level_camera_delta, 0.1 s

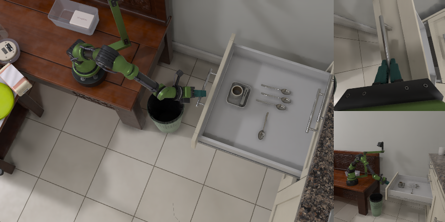R 64 1695 650, 83 54 15, 56 -79 -22, 12. Camera 2208, -5 95 32, 100 6 0

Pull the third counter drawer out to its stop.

R490501505501500500488
